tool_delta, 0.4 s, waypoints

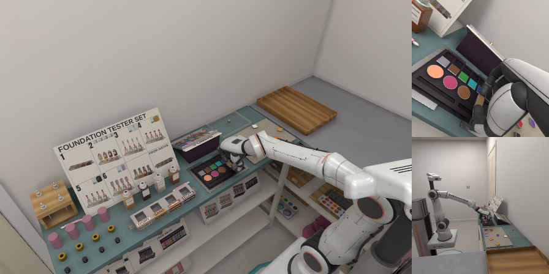R 110 911 855, 3 99 14, -60 -10 79, 14, tips 25 41 155, 25 90 157, 9 64 89, -15 61 79, -31 59 72. Base. Camera 930, 0 66 75, 100 0 0

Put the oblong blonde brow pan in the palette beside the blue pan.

R501499503505506500486t501508497i501492497m500499500r500500500l501499501 B500500500
